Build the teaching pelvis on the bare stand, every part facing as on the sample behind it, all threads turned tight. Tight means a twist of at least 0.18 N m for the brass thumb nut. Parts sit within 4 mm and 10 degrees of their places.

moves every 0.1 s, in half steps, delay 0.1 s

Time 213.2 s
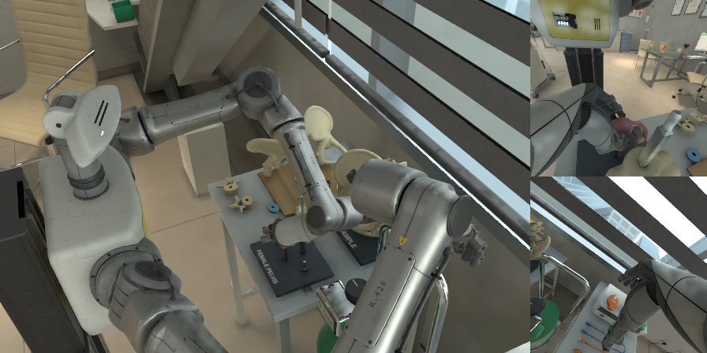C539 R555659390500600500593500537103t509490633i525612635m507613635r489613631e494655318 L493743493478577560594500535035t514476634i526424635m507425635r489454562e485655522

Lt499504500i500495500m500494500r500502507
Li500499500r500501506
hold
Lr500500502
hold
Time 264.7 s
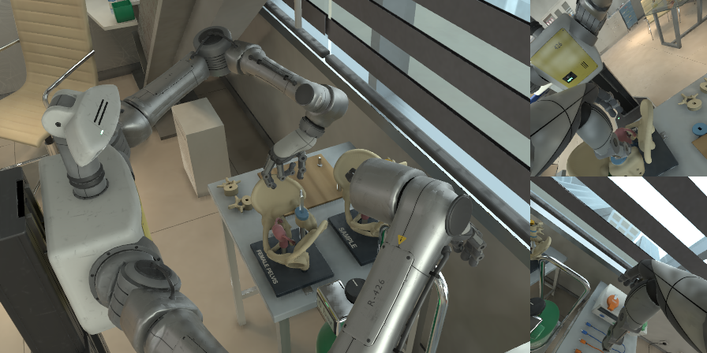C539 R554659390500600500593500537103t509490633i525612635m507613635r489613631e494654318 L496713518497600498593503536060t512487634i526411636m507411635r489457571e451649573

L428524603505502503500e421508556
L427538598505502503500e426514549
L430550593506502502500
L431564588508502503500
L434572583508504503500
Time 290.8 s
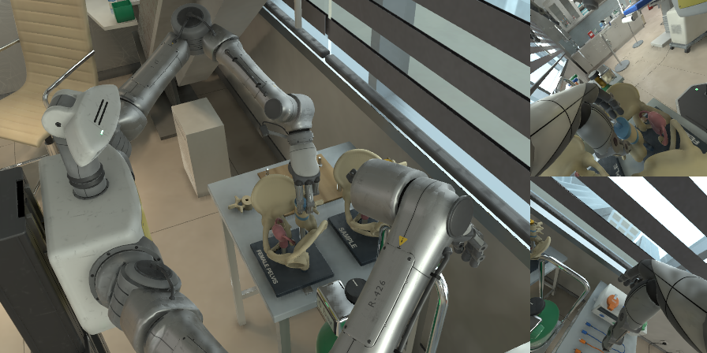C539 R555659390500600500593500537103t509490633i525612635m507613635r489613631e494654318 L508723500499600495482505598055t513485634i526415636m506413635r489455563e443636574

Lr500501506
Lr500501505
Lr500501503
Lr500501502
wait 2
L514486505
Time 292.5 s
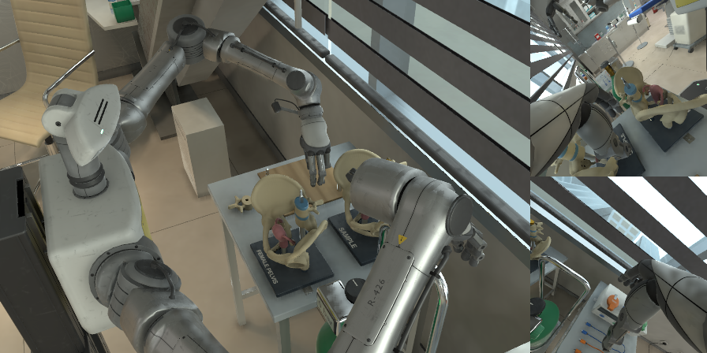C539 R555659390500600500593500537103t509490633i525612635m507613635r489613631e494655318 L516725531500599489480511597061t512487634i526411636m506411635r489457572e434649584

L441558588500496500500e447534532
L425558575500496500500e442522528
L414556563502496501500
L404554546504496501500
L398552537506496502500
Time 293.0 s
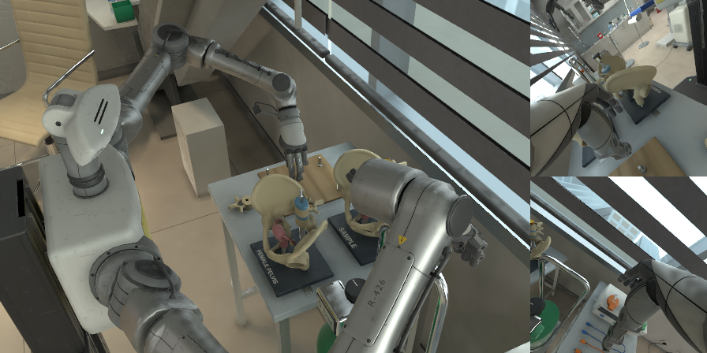C539 R554659390500600500593500537103t509490633i525612635m507613635r489613631e494654318 L499740550501599489476511596061t512487634i526411636m506411635r489457572e416655592

L393550527509496501500e425498515
L392550517509496501500e428494510
L401556508509498501500e439500507
L414558502511498502500e456504504
L444552501509498501500e479506503
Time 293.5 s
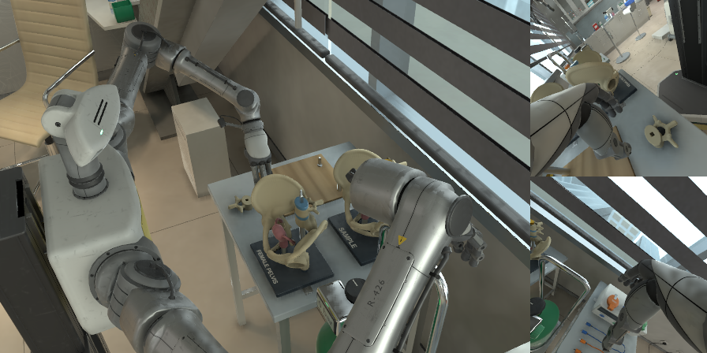C539 R554659390500600500593500537103t509490633i525612635m507613635r489613631e494654318 L473754556501600496473504596061t512487634i526411636m506411635r489457572e398654595

L472540498506498502500
L491522499
L497508498
L498498499501500498500
hold
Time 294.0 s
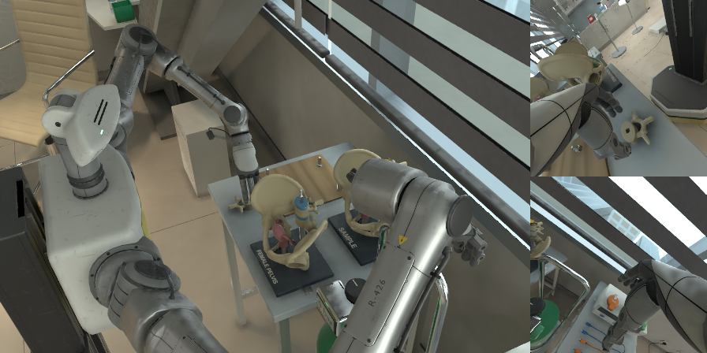C539 R555659390500600500593500537103t509490633i525612635m507613635r489613631e494655318 L468761556500600500472500596061t512487634i526411636m506411635r489457572e398656595

hold
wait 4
L498500499
hold
hold
L498498499
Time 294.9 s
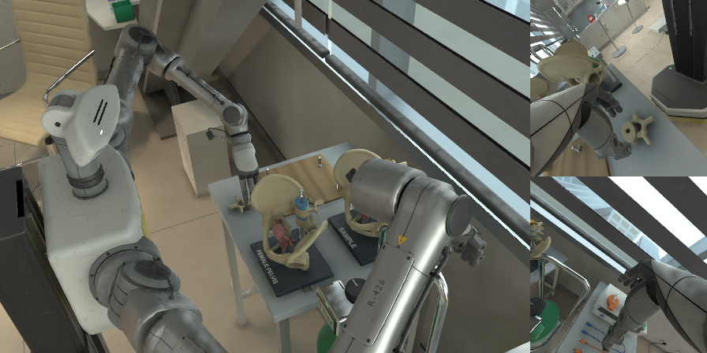C539 R555659390500600500593500537103t509490633i525612635m507613635r489613631e494655318 L468761556500600500472500596061t512487634i526411636m506411635r489457572e398656595

hold
L498500499
L498514499
L498530499499500502500
L498540499
L500538500
L498530499
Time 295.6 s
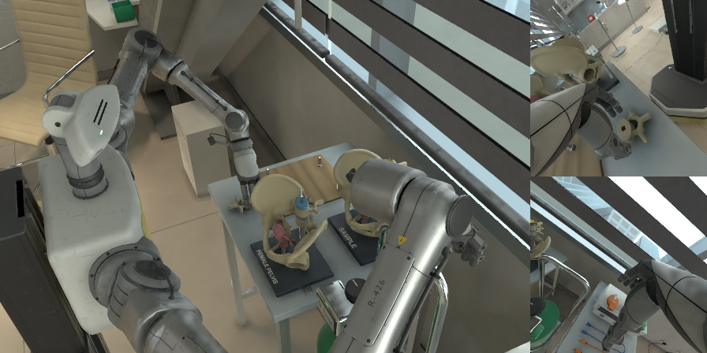C539 R555659390500600500593500537103t509490633i525612635m507613635r489613631e494655318 L468769556499600499472500596061t512487634i526411636m506411635r489457572e401660595

L497520501
L497510501
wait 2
Lt500498500i500502500m500502500
Lt501495500i500505500m500505500
Lt501492500i500508500m500508500
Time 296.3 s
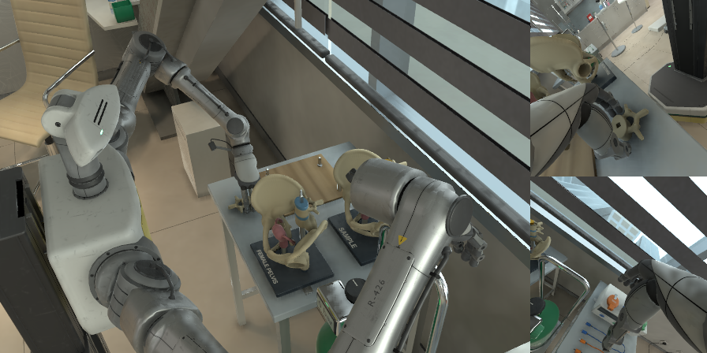C539 R555659390500600500593500537103t509490633i525612635m507613635r489613631e494655318 L468771556499600500472500596059t513486634i525412636m506412635r489457572e402662595

Lt502490500i500510500m500510500
Lt502490500i500510500m500510500
Lt500497499i500502499m500501499r500500499
Lt500491498i499502499m500502498r500500497
Lt501484497i499505499m500505498
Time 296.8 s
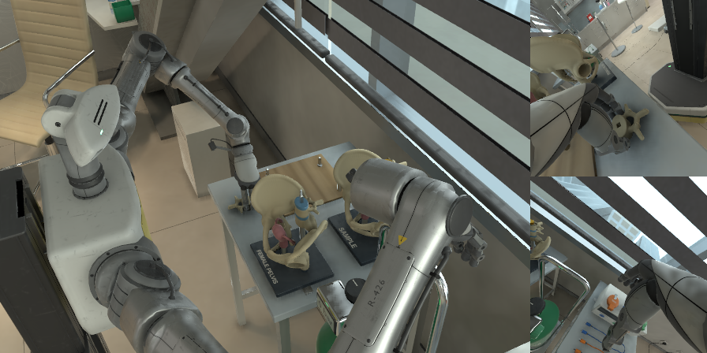C539 R555659390500600500593500537103t509490633i525612635m507613635r489613631e494655318 L468771556499600500472500596043t514479634i526421635m506420635r489457571e402662595

Lt501485497i499507499m500507498r500500497
Lt501484497i499510498m500509498r500500497
Lt501485497m500510498r500500497
Lt501485497r500500497
Lt501484497r500499497
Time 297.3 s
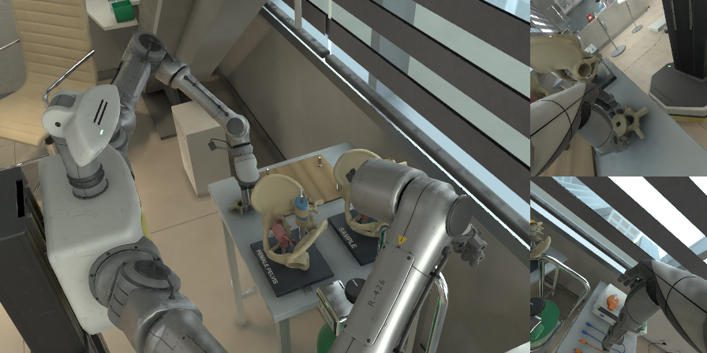C539 R555659390500600500593500537103t509490633i525612635m507613635r489613631e494655318 L468771556499600500472500596040t514477634i526421635m506421635r490457566e402662595

L498496499t501484497r500499497
L498486499t501484497r500499497
L498472499500496500500t501483497e494482498
L498456499500486500500t501483497m500508498r500499498e483468496
L500446500499472502500t501483497r499498499
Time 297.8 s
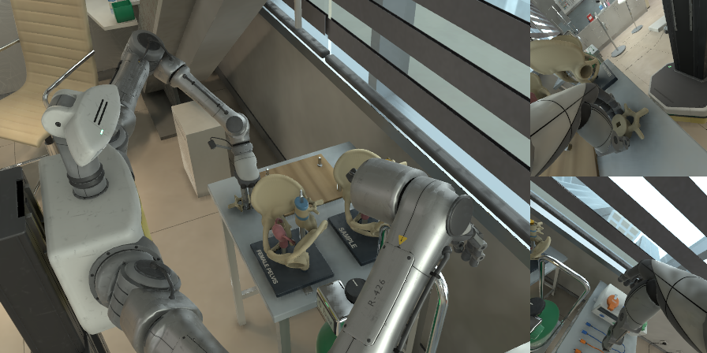C539 R555659390500600500593500537103t509490633i525612635m507613635r489613631e494655318 L468768556499600500470500595040t514477634i526422635m506421635r489455561e400658595

L507434500499454502500t501483496
L514426500498440503500t500483496
L520422499498434503500t500483496
L527422496498434503500t500484497
L533420494498436503500t500484497
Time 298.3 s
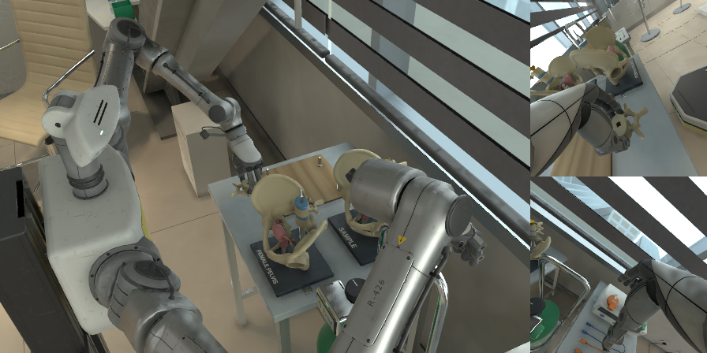C539 R554659390500600500593500537103t509490633i525612635m507613635r489613631e494655318 L471750556497600498430500572040t514477634i526421635m506421635r489454560e388647593

L538418490498436503500t500484497
L545414487499434502500t500483496
L553408483499432502500t500483496
L559406477499432502500t500483496
L566404470499432502500t500484497
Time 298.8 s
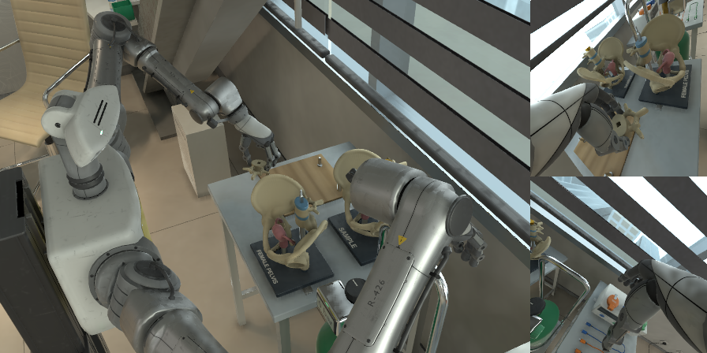C539 R554659390500600500593500537103t509490633i525612635m507613635r489613631e494655318 L483729552496600495403497522040t514477634i526421635m506421635r489454560e385643592

L568410457500434500500t500484497
L566418448502434501500t500484497
L557434437502432501500t500483496
L549448432502432501500t500483496
L538462429502434501500t500483497
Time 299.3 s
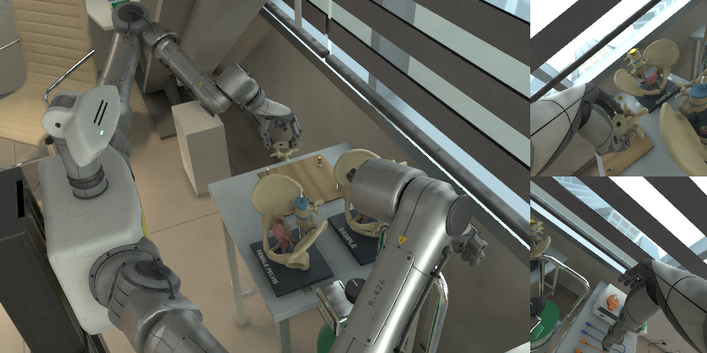C539 R555659390500600500593500537103t509490633i525612635m507613635r489613631e494655318 L499708540498600494407496464040t514477634i526421635m506421635r489454560e410635587

L529472428501434503500t500484497e632450437
L521482430501434503500t500484497e626448424
L515488431503434502500t500483496
L510494435503434502500t500483496
L506496437503432502500t500483496e600458401
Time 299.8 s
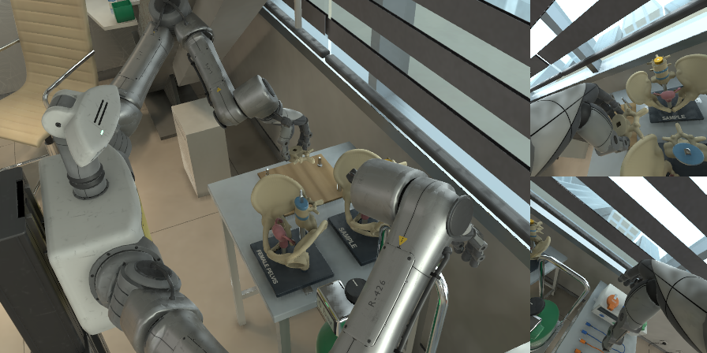C539 R555659390500600500593500537103t509490633i525612635m507613635r489613631e494655318 L507703522501600494442496418040t514477634i526421635m506421635r489454560e440623569

L504500440503432502500t500484497e589460396
L501502441504432501500t499484497e579470397
L499504444503434499500t499484497e569484404
L498504446503434499500t499483496i499508499e557474398
L497504447502438501500t499483496e530424344
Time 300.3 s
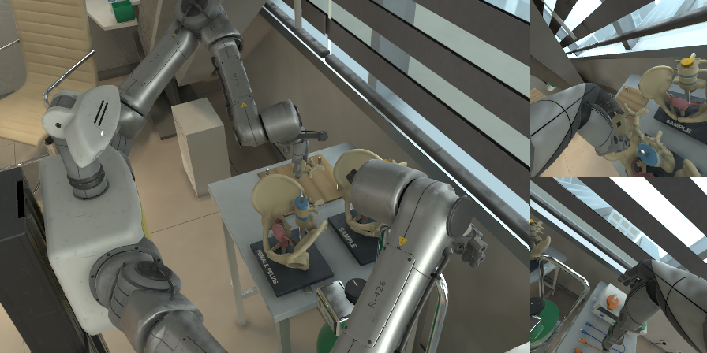C539 R555659389500600500593500537103t509490633i525612635m507613635r489613631e494654318 L508703507504600498498498400040t514477634i526422635m506421635r489454560e458615544

L498504453503442499500t499483496e503396299
L501504467502460497500t499484496e492424330
L500508483501478498500t499484496e500472401
L497510501500492500500t499484496e505496460
Lt499484497
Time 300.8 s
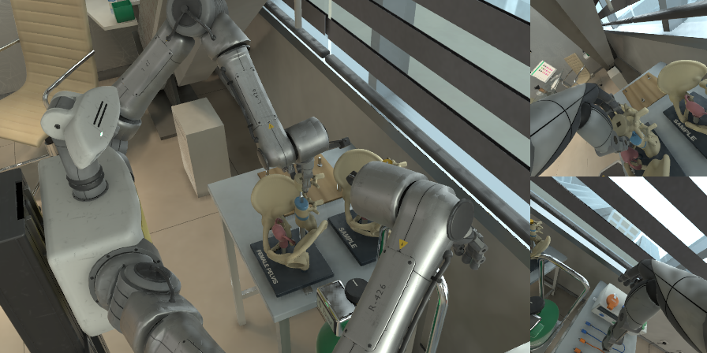C539 R554659389500600500593500537103t509490633i525612635m507613635r489613631e494655318 L509705498505600502534500406040t514477634i526421635m506421635r489454560e458600511

Lt499484497
Lt499484497
Lt499483496
Lt499483496
Lt499483496
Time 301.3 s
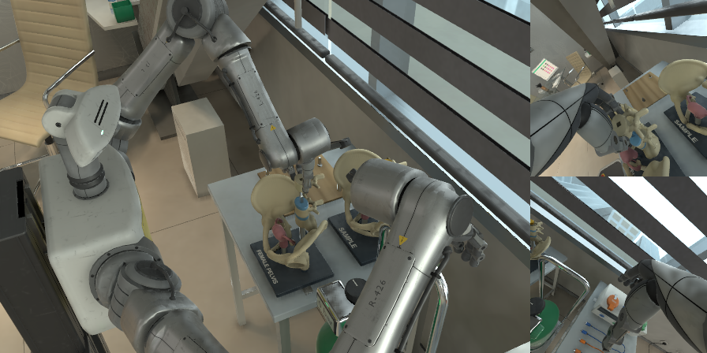C539 R555659389500600500593500537103t509490633i525612635m507613635r489613631e494654318 L509706499505600502534500406040t514477634i526421635m506421635r489454560e458600511

L498500503t499484496
Lt499484496
Lt499484497
Lt499484497
L494498501t499484497
Lt499484496
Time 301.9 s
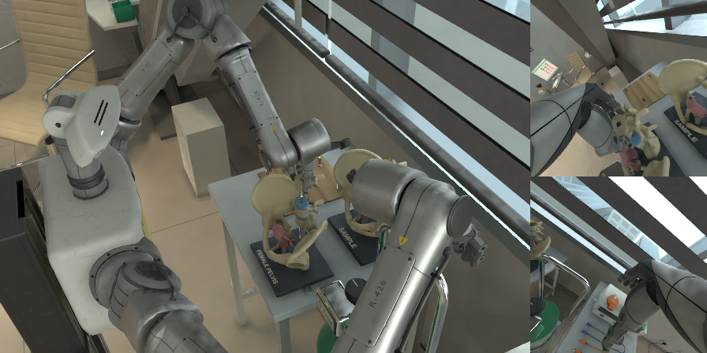C539 R555659390500600500593500537103t509490633i525612635m507613635r489613631e494654318 L509706499505600502534500406040t514477634i526422635m506421635r489454560e458600511

Lt499484496
Lt499484497
Lt499484497
L496500502t499484497
L495504504499500502500t499484497
L495508504498500503500t499484496
L497512505t498484496
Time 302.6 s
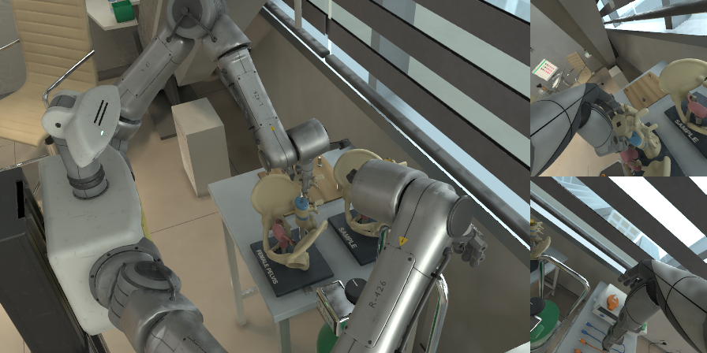C539 R555659390500600500593500537103t509490633i525612635m507613635r489613631e494654318 L508707499504600501534500406040t514477634i526422635m506421635r489454560e458600511

L496512502t498484496
L497512501t498484497
L497510501t498484497
Lt498484497
Lt498484497
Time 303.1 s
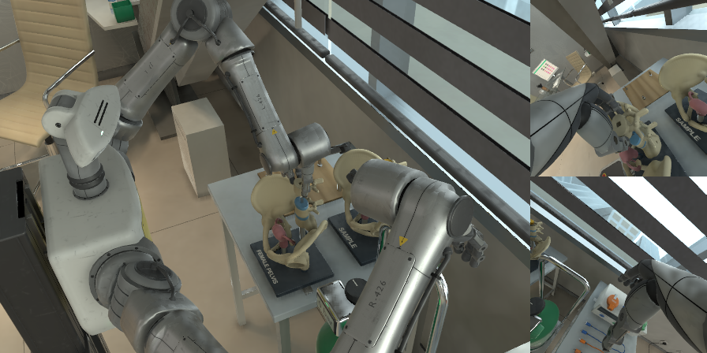C539 R555659390500600500593500537103t509490633i525612635m507613635r489613631e494654318 L508710499503600501534500406040t514477634i526422635m506421635r489454560e460602511

Lt498484496
Lt498483496
Lt498483496
Lt498484497
L497504501t498484497e505502486
L497514501t498484496e507504478
L497524501t498484496e511508473
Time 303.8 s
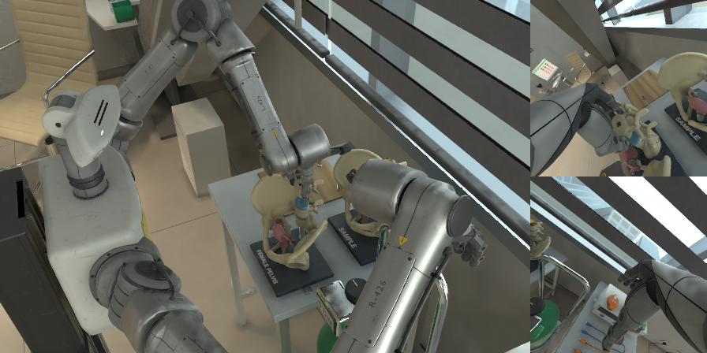C539 R555659390500600500593500537103t509490633i525612635m507613635r489613631e494654318 L508711499503600501534500406040t514477634i526422635m506421635r489454560e460602509

L497530501t498484496e515512471
L496530502t498484497e515512471
L496524502t498484497e512510475
L496516502t498484497m501508498
Lt498483497
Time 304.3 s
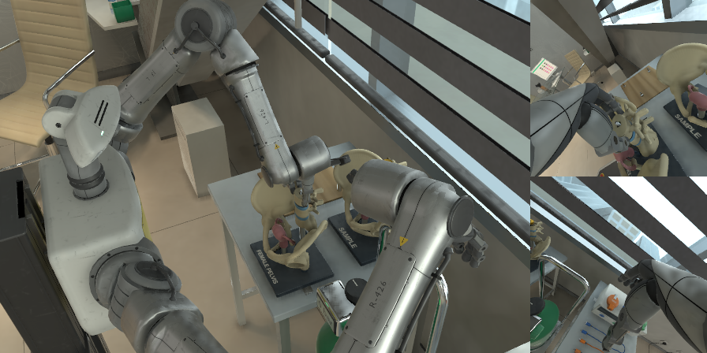C539 R555659389500600500593500537103t509490633i525612635m507613635r489613631e494654318 L508718499503600501534500406040t514478634i526422635m507422635r489454560e462603503

L496502502t498483496
Lt498483496
Lt498483496
Lt498483497
Lt498483497
Lt499490498i499504499m500504499
Lt500499500i500501500m500501500
Lt500501500i500499500m500499500
hold
Li500499500m500499500
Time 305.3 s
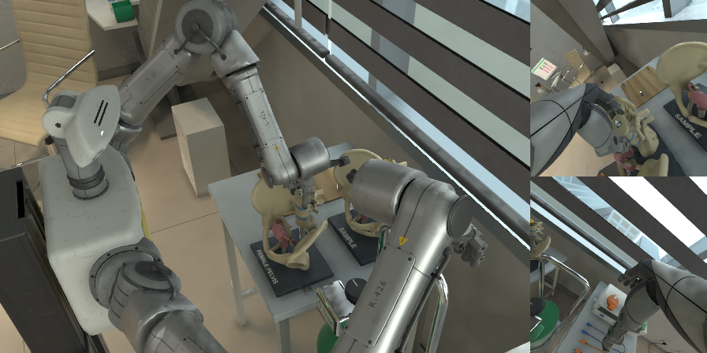C539 R555659390500600500593500537103t509490633i525612635m507613635r489613631e494654318 L508719500503600501534500406044t514480634i526420636m507420635r489454560e462604503

Lt500501500i500499500m500499500
Lt499504500i500495500m500495500
Lt499508500i500492500m500493500r500502505
Lt499505500m500494500r500501506
Lr501501506
Lr501501505
Lr500501504
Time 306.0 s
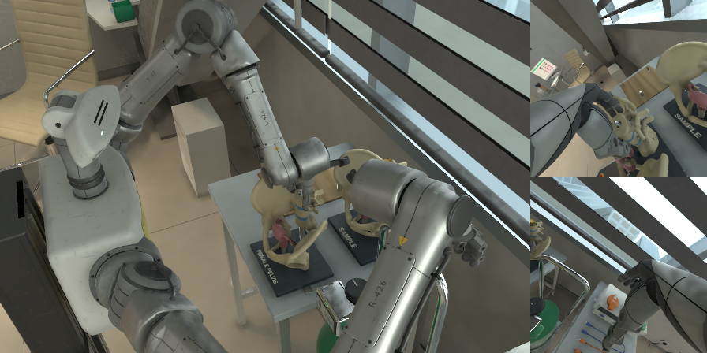C539 R555659390500600500593500537103t509490633i525612635m507613635r489613631e494654318 L508719500503600501534500406058t513486634i526412636m507413635r489455566e462604503

Lr500501503
hold
hold
L486490495e495494489
L474480492e483482482
L465472488e476474479
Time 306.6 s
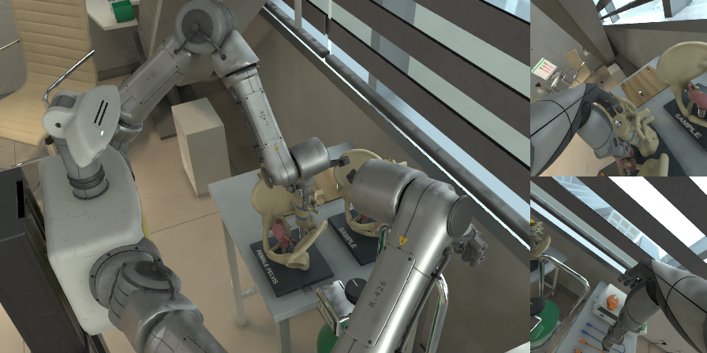C539 R555659390500600500593500537103t509490633i525612635m507613635r489613631e494654318 L507718499503600501534500406058t512487634i526412636m507413635r489457571e460601502

L461468490500502500500t500498500i499502500m499502500e470472484
L463462501499510502500t501495500i499505500m499505500e463466501
L470456523498522503500i500505500m500505500
L487458561497538505500t501495500i500505500m500505500
L504468597497552505500t501496500i500505500m500504500
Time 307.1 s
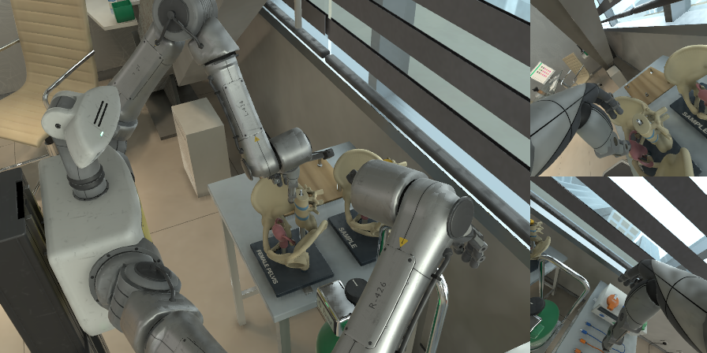C539 R555659389500600500593500537103t509490633i525612635m507613635r489613631e494655318 L499709500502600500524499403049t513482634i526417636m507417635r489457571e449592506

L520484617494558506500t501496500m500503500
L528496620494560506500e466522653
L535508620495560504500t500492499i500504499m500504499r500500498e468560693
L540516619494560501500t500501500i500501500m500501500r500500501e462594711
L544524617496560499500t500501500i500499500m500499500r500500501e456618697
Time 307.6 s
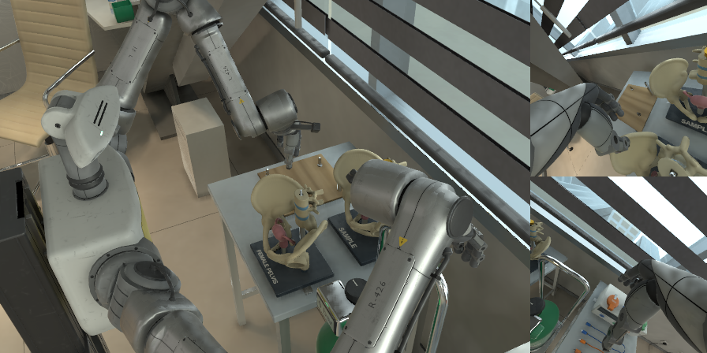C539 R555659390500600500593500537103t509490633i525612635m507613635r489613631e494655318 L505706529495600495473494404036t514475634i525423635m507423635r489457570e439601547

L547530616494560498500e452628668
L550536611495558497500e456610622
L555544605496558495500e468584580
L562552595496558495500e484576556
L567560586496556495500e498586549
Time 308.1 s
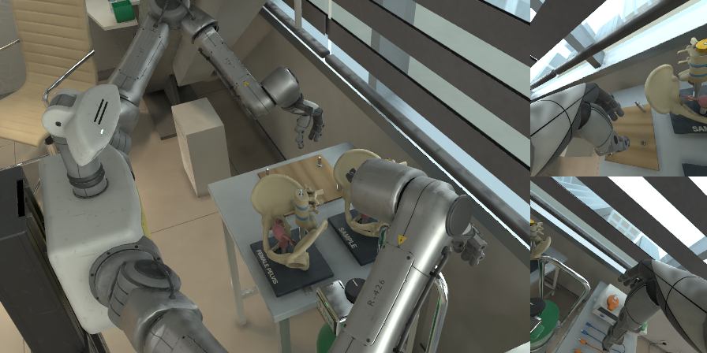C539 R554659390500600500593500537103t509490633i525612635m507613635r489613631e494654318 L517714553492599494432490427040t514477634i525422635m507421635r489457571e430621573

L571566577497556493500e515582534
L573574566498556492500e535572516
L578578553498554492500e556566499
L581582538498554492500e572568486
L584586523500554490500e582576476
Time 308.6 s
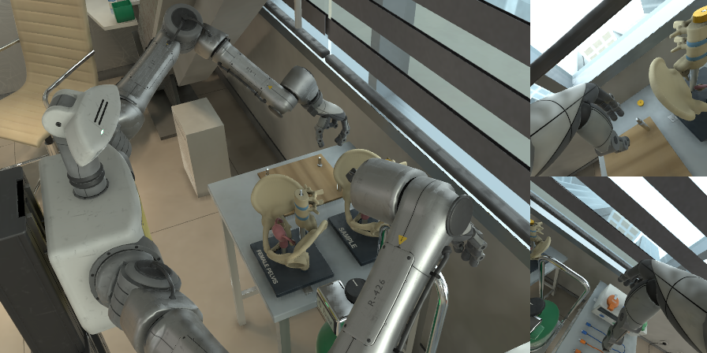C539 R555659390500600500593500537103t509490633i525612635m507613635r489613631e494654318 L538734572492600495404491474040t514477634i525421635m507421635r489457571e440642579

L585588509502552489500e578604478
L586588498502550489500e573642482
L581590487501550491500
L569582479501544491500
L557568473503538492500
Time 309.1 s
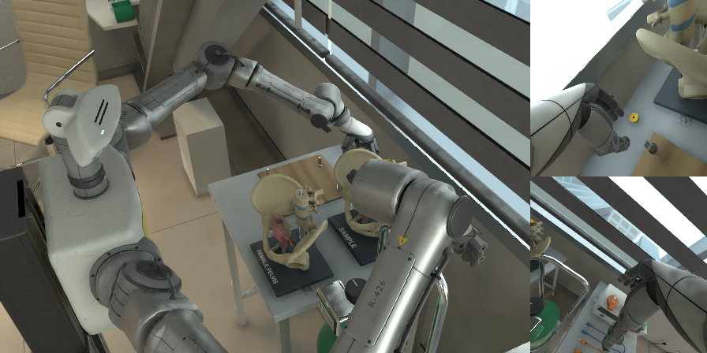C539 R555659390500600500593500537103t509490633i525612635m507613635r489613631e494654318 L560756573497600498402498519040t514477634i525421635m507421635r489457571e457674572

L538548475502526494500
L521530483499516497500
L507512493501508498500
hold
hold
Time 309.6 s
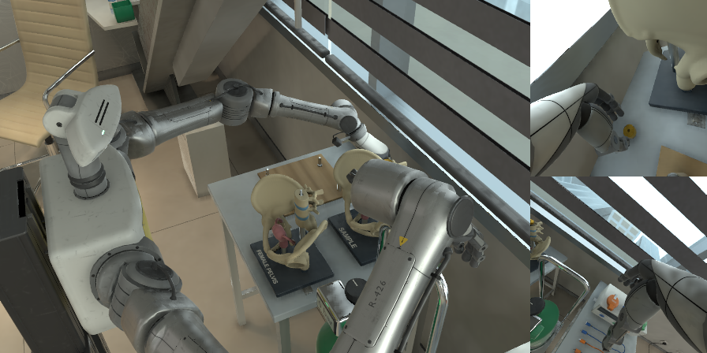C539 R555659390500600500593500537103t509490633i525612635m507613635r489613631e494654318 L568765569500600500407500536040t514477634i525421635m507421635r489457571e464686563

hold
hold
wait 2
L495498497
hold
hold
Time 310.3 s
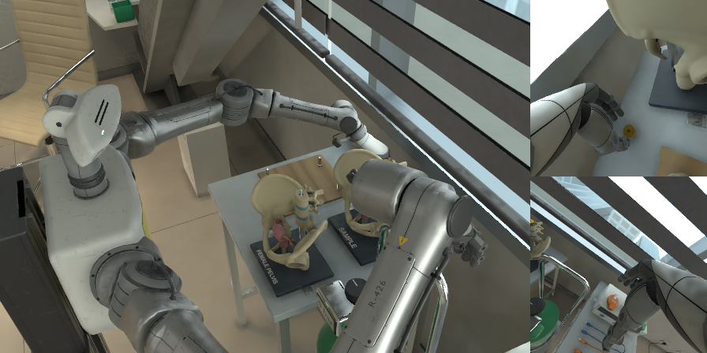C539 R555659390500600500593500537103t509490633i525612635m507613635r489613631e494654318 L568765568500600500407500536040t514477634i525421635m507421635r489457571e464686564

hold
L494510498
L492524497
L492530497
L496528499
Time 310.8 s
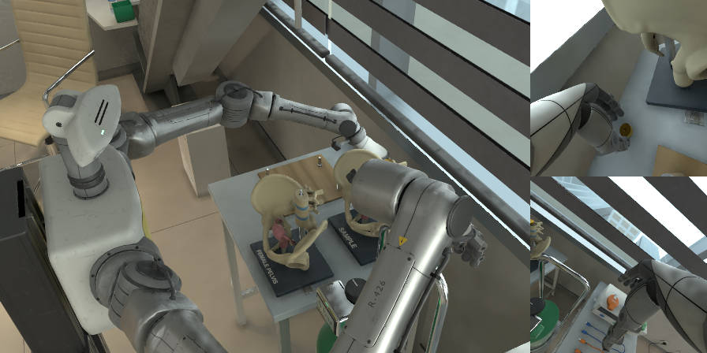C539 R555659390500600500593500537103t509490633i525612635m507613635r489613631e494654318 L567769568500600500407500536040t514477634i525421635m507421635r489457571e464688563

L496522499
L496516499
L496506499
hold
hold
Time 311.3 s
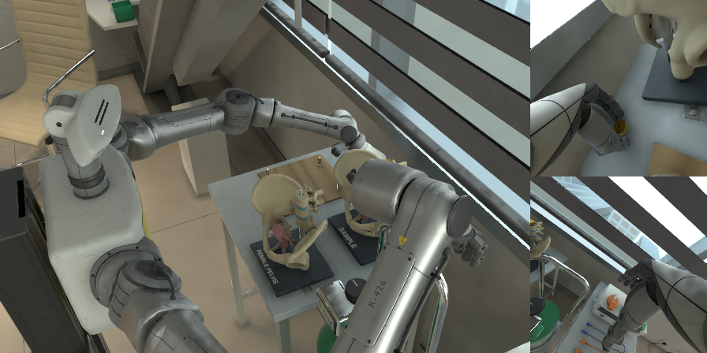C539 R555659390500600500593500537103t509490633i525612635m507613635r489613631e494654318 L567773568500600500407500536040t514477634i525421635m507421635r489457571e465691561

Lt500499500i500501500m500501500
Lt501495500i500505500m500505500
Lt501492500i500508500m500508500
Lt502490500i500510500m500510500
Lt501496500i500504500m500504500
Lt500495499i500503499m500502499r500500499
Lt501489497i499504499m500505498r500500497
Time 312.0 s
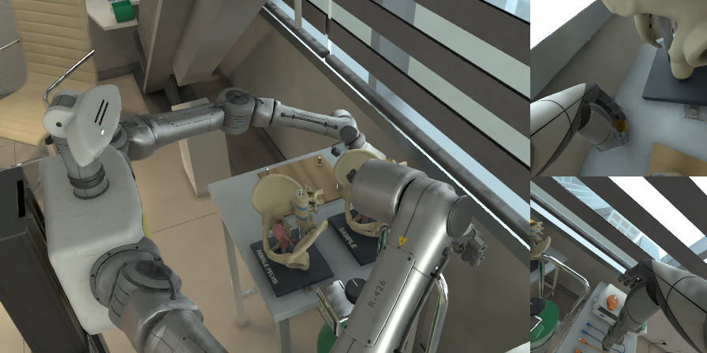C539 R555659390500600500593500537103t509490633i525612635m507613635r489613631e494654318 L567773568500600500407500536023t515469634i526431635m507430635r489457571e465691561

Lt501485495i499506498m500507497r500500497
Lt501486496i499506498r500500497
Lt500491498i499505499m500507498r500500497
Lt500492498r500500497
Lt500491498r500500497
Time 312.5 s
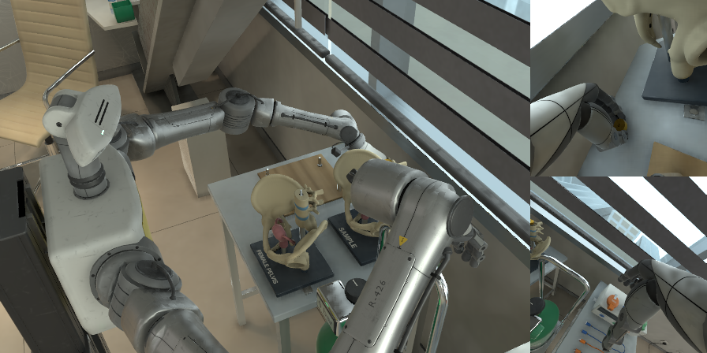C539 R555659390500600500593500537103t509490633i525612635m507613635r489613631e494654318 L567773568500600500407500536020t516467634i525432635m507430635r489456566e465691561

Lt500490498i500504499m499506498r500499497
L496494499t500490498r500499497
L496484499t500490497r500499497
L494470501t500490497r500499498e502480504
L483454510499492497500t500490497e484456530
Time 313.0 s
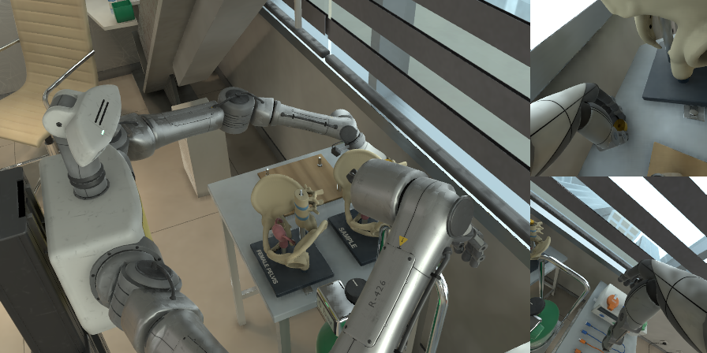C539 R555659390500600500593500537103t509490633i525612635m507613635r489613631e494654318 L567772568500600500407500536020t516467634i526432635m506431635r489455561e464689563

L469440520499482497500t500490497r500498499
L450420527498470496500t500489497
L437406525498462496500t500487496i499505498m500507497
L433408513498460496500t500486496i499506498
L437416496497464498500t500485496m500508497e447396525
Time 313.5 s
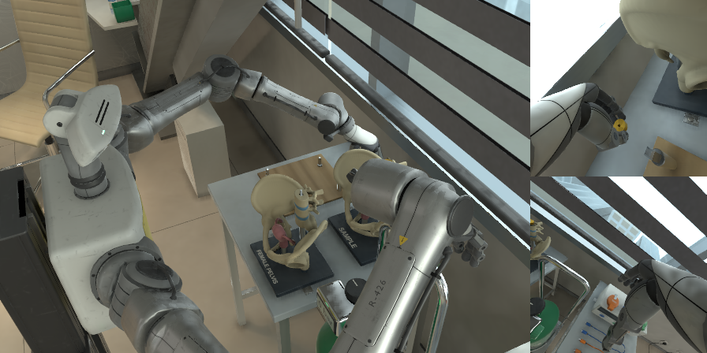C539 R555659390500600500593500537103t509490633i525612635m507613635r489613631e494654318 L559756573503600500402503518020t516467634i526432635m506431635r489453560e454668574

L439420483494464498500t500485495i499507498e432444536
L439414473494460498500t500485495
L436408459495458497500t500485495
L439406444497456498500t500485496m500509497
L441412431496456499500t500485496
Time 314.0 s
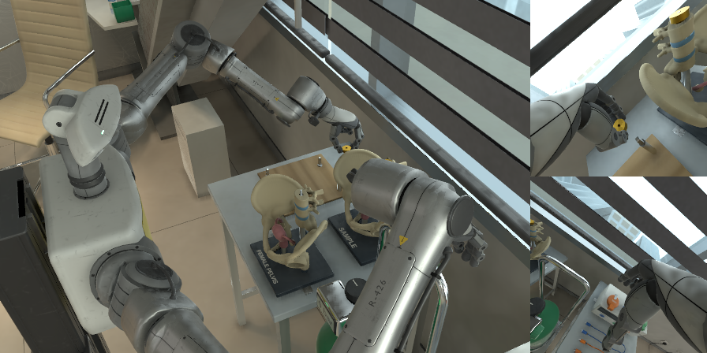C539 R555659390500600500593500537103t509490633i525612635m507613635r489613631e494655318 L542731567506600498402506481019t516467633i526433635m507431635r489453560e432648585

L446420420494454501500t500485496e488456492
L446430413496454502500t500485496e508454481
L447438406498452503500t500484496e527454470
L446446401497450505500t500484495e542450459
L447454396497448505500t500484495
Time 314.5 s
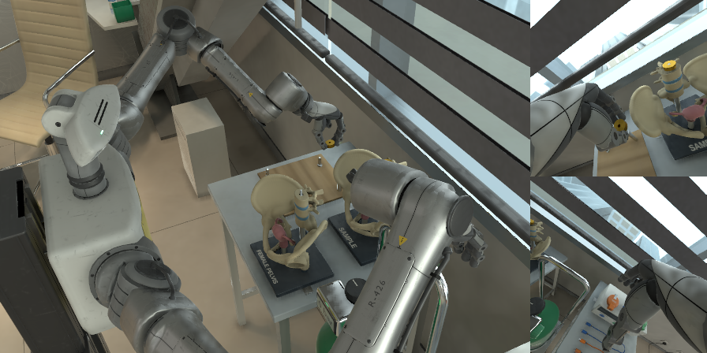C539 R555659390500600500593500537103t509490633i525612635m507613635r489613631e494654318 L530714548508600498415506447019t516467634i526433635m507431635r489453560e431639582

L449460393498448506500t500484495
L449470390499446509500t500485495
L451476387499442509500t500485495e589452403
L450484384499440509500t500485495e587440382
L453492391500444510500t500485495e579448380
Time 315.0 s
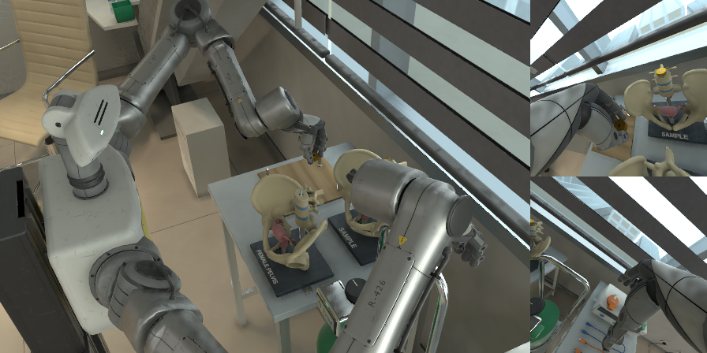C539 R555659390500600500593500537103t509490633i525612635m507613635r489613631e494655318 L516705518506600498453501412019t516467634i526433635m507431635r489453560e451623560

L457500406500450510500t500485495e568468392
L466510429502462508500t500485495
L479518459500476507500t500485496
L490518483t500485496
L495510497t499487497i499505499m499508497
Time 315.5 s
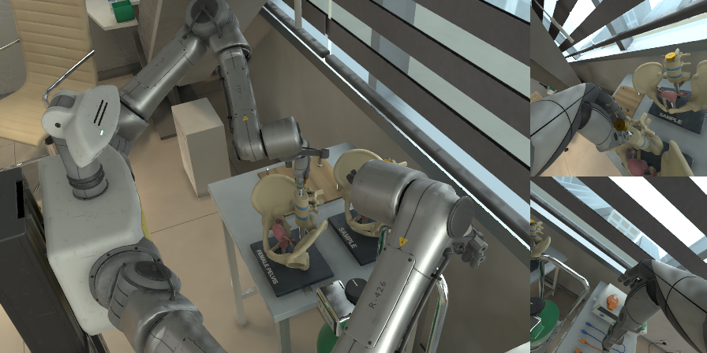C539 R555659389500600500593500537103t509490633i525612635m507613635r489613631e494654318 L508706500502600500484501401019t516467634i526433635m507431635r489453560e461618543

Lt499490497i499503499m499506497
Lt499490497
Lt499489497m500506498
Lt499489497
Lt499489497
